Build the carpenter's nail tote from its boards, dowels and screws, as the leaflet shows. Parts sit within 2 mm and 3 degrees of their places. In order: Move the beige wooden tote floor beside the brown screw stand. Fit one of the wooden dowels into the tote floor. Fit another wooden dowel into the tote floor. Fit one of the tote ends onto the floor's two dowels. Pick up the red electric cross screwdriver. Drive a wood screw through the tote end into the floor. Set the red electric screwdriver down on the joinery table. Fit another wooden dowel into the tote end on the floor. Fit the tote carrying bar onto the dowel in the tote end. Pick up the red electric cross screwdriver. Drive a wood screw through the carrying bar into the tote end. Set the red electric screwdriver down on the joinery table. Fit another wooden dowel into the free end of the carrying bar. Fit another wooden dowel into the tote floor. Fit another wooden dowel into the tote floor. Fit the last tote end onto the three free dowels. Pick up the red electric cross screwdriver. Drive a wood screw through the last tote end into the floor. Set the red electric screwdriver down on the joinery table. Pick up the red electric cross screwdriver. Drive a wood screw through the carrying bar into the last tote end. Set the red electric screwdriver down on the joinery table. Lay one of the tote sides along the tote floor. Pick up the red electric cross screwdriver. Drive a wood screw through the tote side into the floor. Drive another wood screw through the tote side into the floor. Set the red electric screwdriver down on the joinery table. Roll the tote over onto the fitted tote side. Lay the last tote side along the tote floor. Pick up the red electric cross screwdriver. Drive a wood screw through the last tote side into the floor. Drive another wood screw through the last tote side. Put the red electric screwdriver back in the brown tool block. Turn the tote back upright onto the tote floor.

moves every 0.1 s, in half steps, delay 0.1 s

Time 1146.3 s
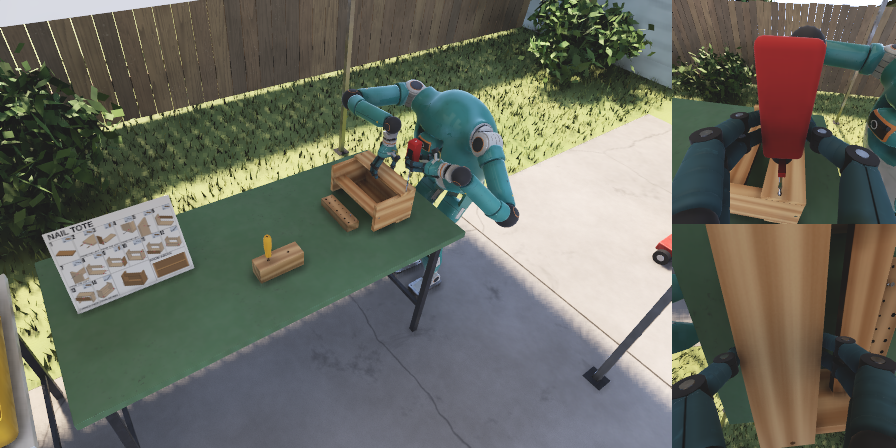C542 R566793662494600497417494444080t500447645i512544647m488545647e528742727 L587752627436523574576500565035t500526645i512474646m488474646e682786587

hold
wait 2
L500502500
L500504500
L500504500
L500504500
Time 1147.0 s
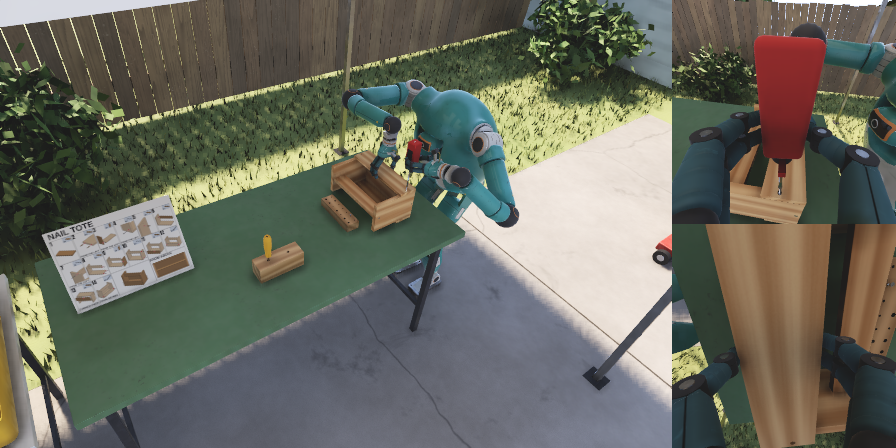C542 R566793662494600497417494444080t500447645i512544647m488545647e528742727 L587753627436523574576500565035t500526645i512474646m488474646e682787587

L500504500
L500504500
hold
hold
L498502502t500462481m500533485
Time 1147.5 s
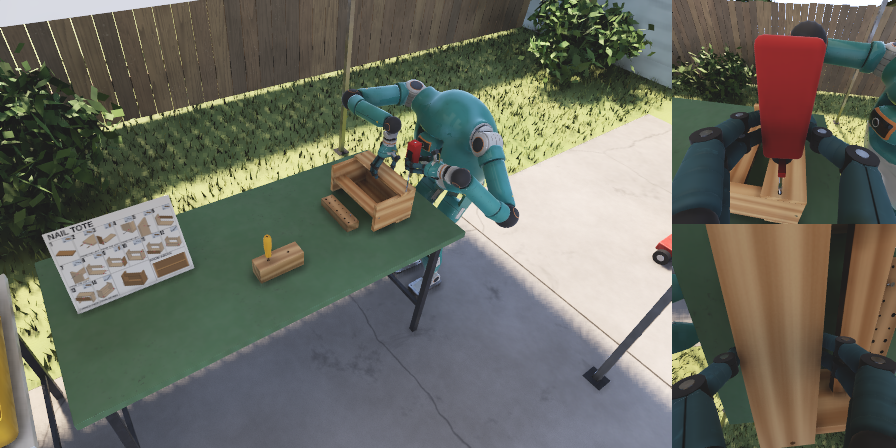C542 R566793662494600497417494444080t500447645i512544647m488545647e528742726 L587753627436523574576500565035t500526645i512474646m488474646e682787588

L498500502
L498500502
L498498502
hold
hold
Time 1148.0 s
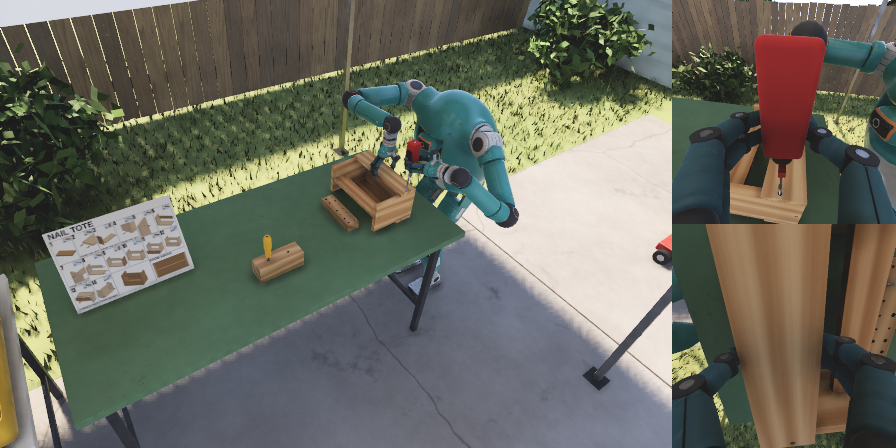C542 R566793662494600497417494444080t500447645i512544647m488545647e528742726 L586753628436523574576500565035t500526645i512474646m488474646e682787587

L500500500
hold
L500502500
L500504500
hold
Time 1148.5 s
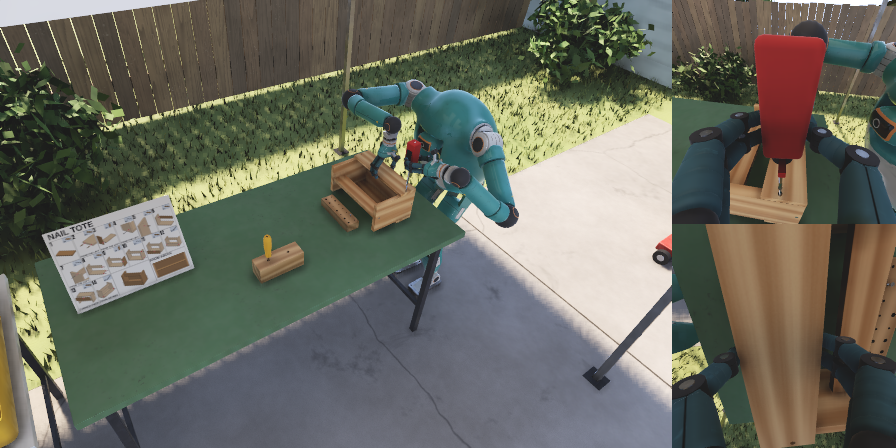C542 R566793662494600497417494444080t500447645i512544647m488545647e528742727 L586753628436523574576500565035t500526645i512474646m488474646e682787587

L500506500
hold
L500504500
hold
hold
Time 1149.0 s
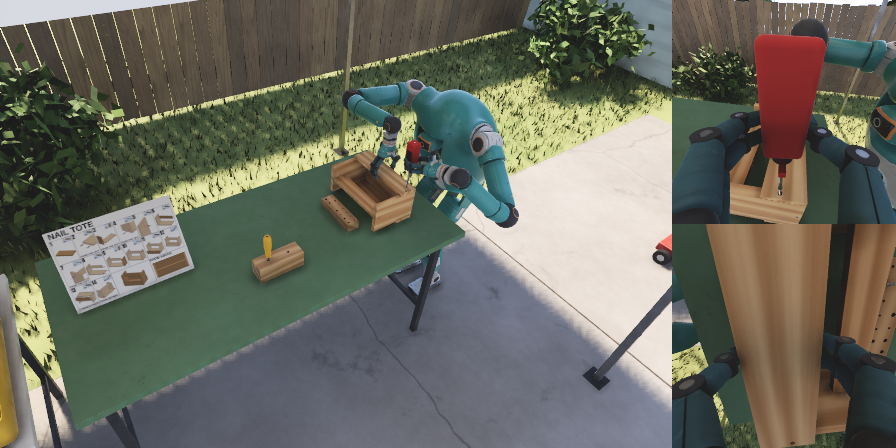C542 R566793662494600497417494444080t500447645i512544647m488545647e528742727 L586754628436523574576500565035t500526645i512474646m488474646e682788588

L500504500
hold
hold
L500504500500500498500
hold
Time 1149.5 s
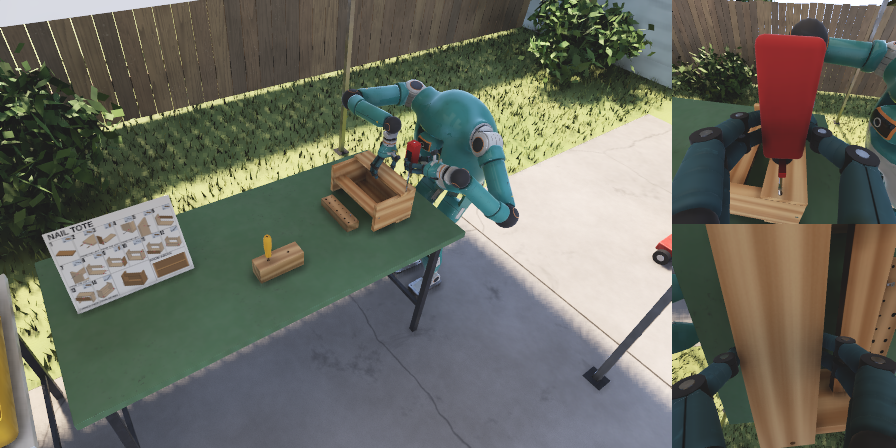C542 R566793662494600497417494444080t500447645i512544647m488545647e528742727 L586754628436523573575500566035t500526645i512474646m488474646e682788588

hold
hold
L500506500
hold
hold
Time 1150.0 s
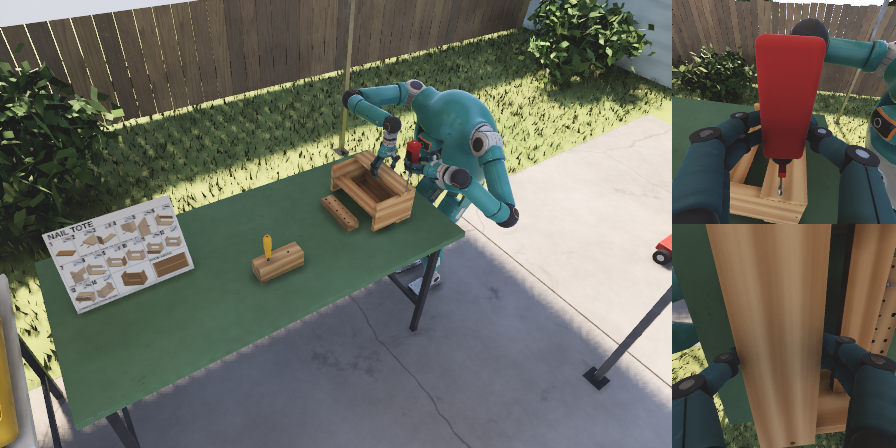C542 R566793662494600497417494444080t500447645i512544647m488545647e528742727 L586754628436523573575500566035t500526645i512474646m488474646e682788588

hold
hold
hold
hold
hold
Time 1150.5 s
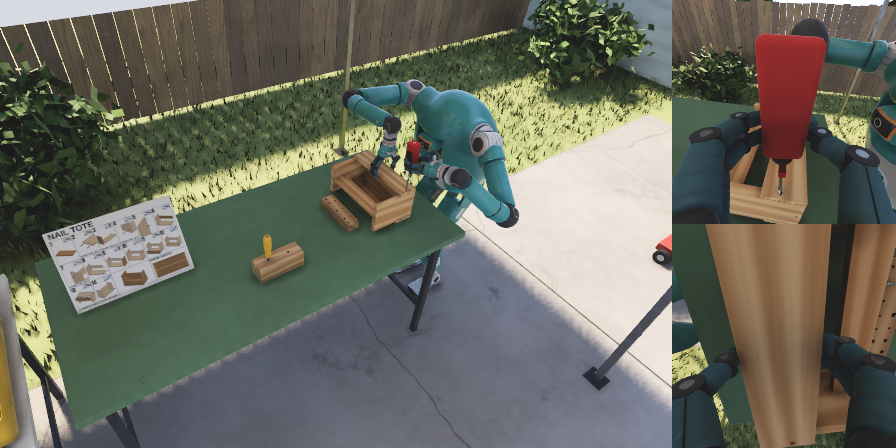C542 R566793662494600497417494444080t500447645i512544647m488545647e528742727 L586754628436523573575500566035t500526645i512474646m488474646e682788588

hold
hold
hold
hold
hold
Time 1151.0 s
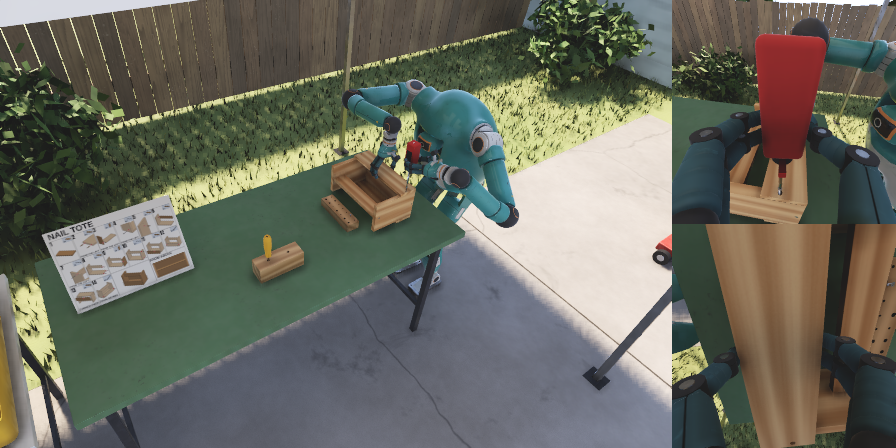C542 R566793662494600497417494444080t500447645i512544647m488545647e528742727 L586754628436523573575500566035t500526645i512474646m488474646e682788588

hold
hold
hold
hold
hold
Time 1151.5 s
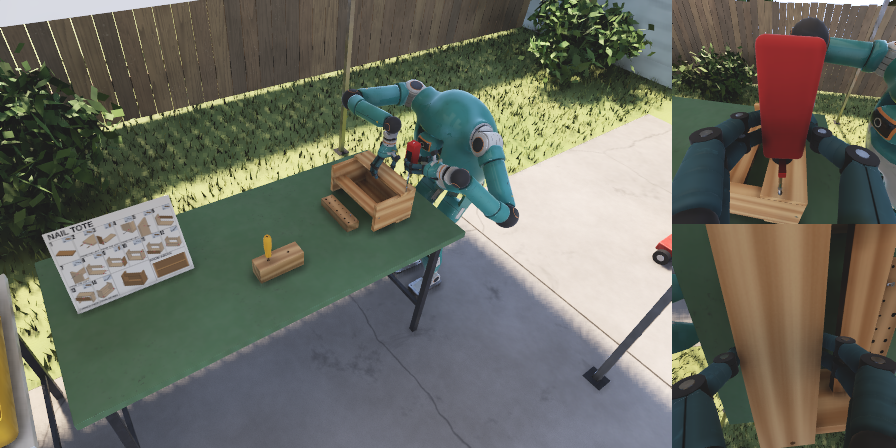C542 R566793662494600497417494444080t500447645i512544647m488545647e528742727 L586754628436523573575500566035t500526645i512474646m488474646e682788588

hold
L500506500
L500508500
hold
L502510500
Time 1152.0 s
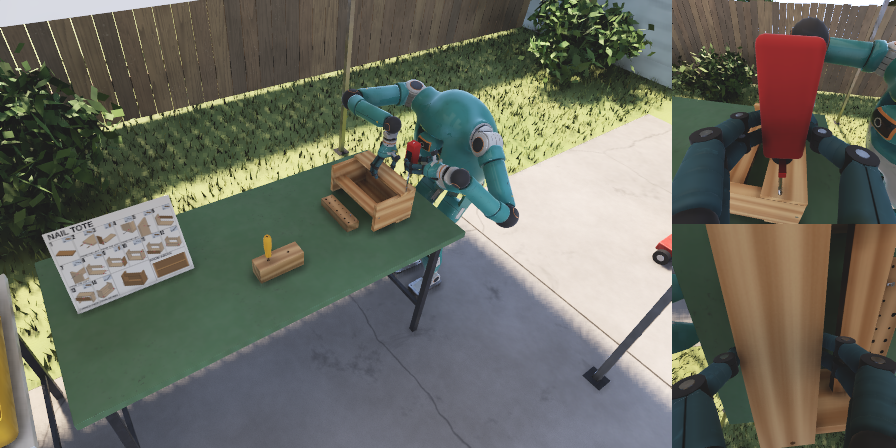C542 R566793662494600497417494444080t500447645i512544647m488545647e528742727 L586754628436522573575500566035t500526645i512474646m488474646e682788588

hold
L500512498
hold
L500512500
hold
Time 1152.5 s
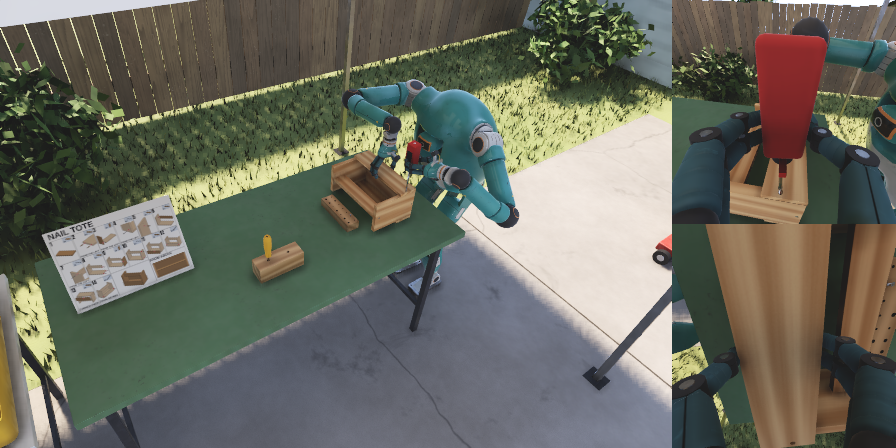C542 R566793662494600497417494444080t500447645i512544647m488545647e528742727 L587755628436522573575500566035t500527645i512475645m488475646e683788588

L500512500
hold
L500514500
hold
L500514500
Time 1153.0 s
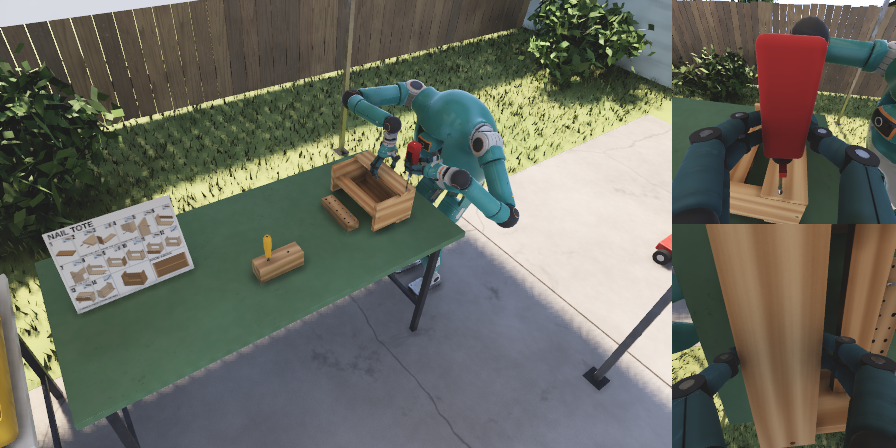C542 R566793662494600497417494444080t500447645i512544647m488545647e528742727 L587755628436522573575500566035t500527645i512475645m488475646e683789588

L500514500
L500514500
hold
hold
hold
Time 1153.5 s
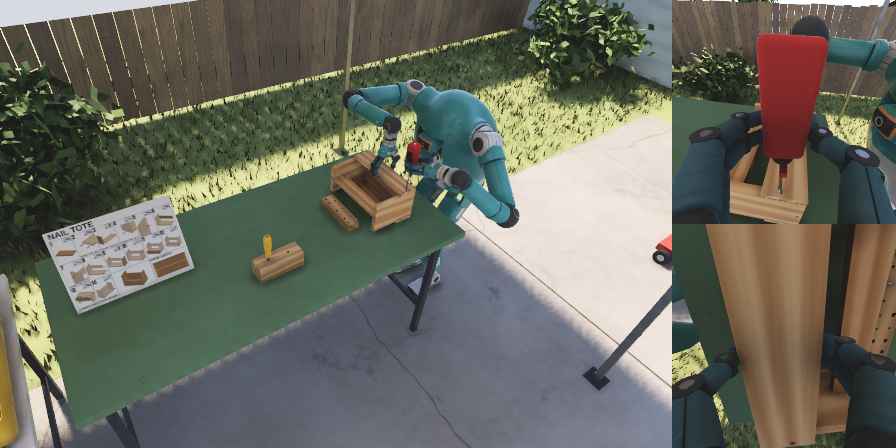C542 R566793662494600497417494444080t500447645i512544647m488545647e528742727 L587755628435522573575500566035t500527645i512475645m488475645e683789589

hold
hold
hold
hold
hold
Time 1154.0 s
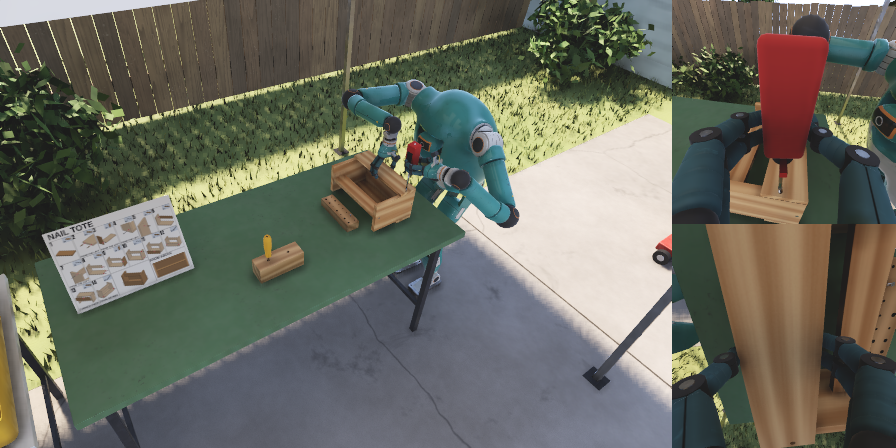C542 R566793662494600497417494444080t500447645i512544647m488545647e528742726 L587755628435522573575500566035t500527645i512475645m488475645e683789589

hold
hold
hold
hold
hold
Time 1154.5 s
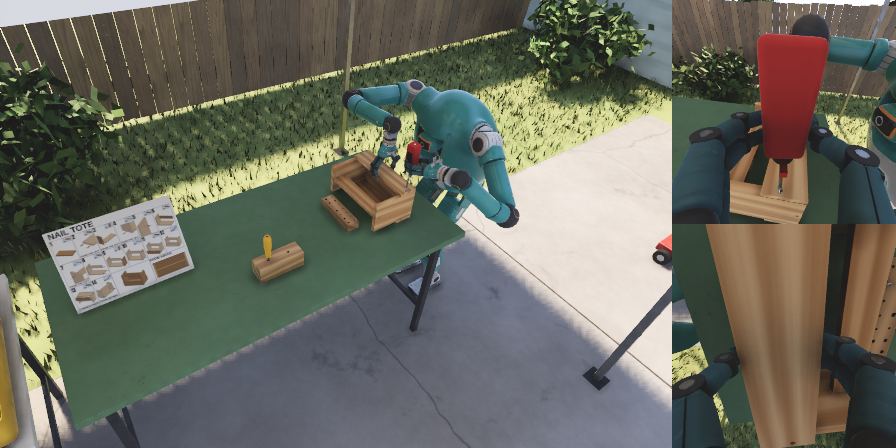C542 R566793662494600497417494444080t500447645i512544647m488545647e528742727 L587756628435522573575500566035t500527645i512475645m488475645e683789589

hold
hold
hold
hold
hold
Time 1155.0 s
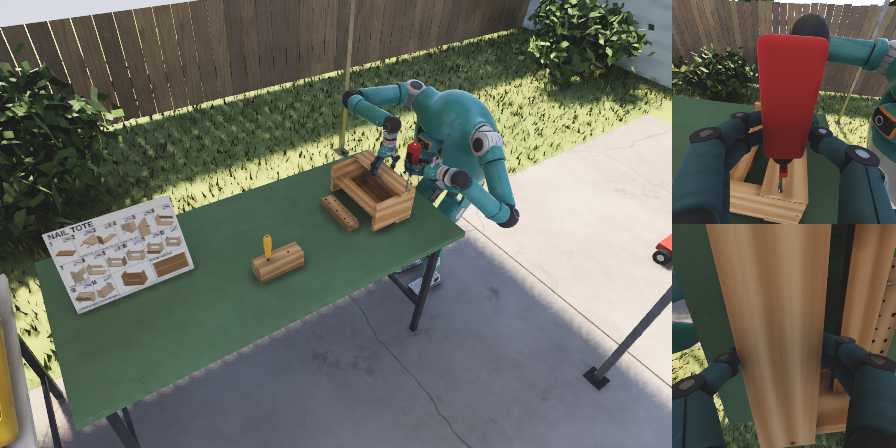C542 R566793662494600497417494444080t500447645i512544647m488545647e528742727 L587756628435522573575500566035t500527645i512475645m488475645e683789589

hold
hold
hold
hold
hold
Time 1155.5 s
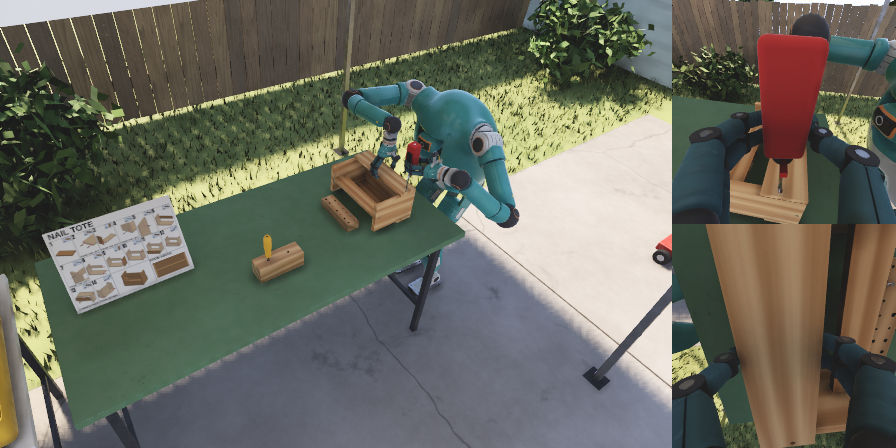C542 R566793662494600497417494444080t500447645i512544647m488545647e528742727 L587756628435522573575500566035t500527645i512475645m488475645e683789589

hold
hold
hold
hold
hold
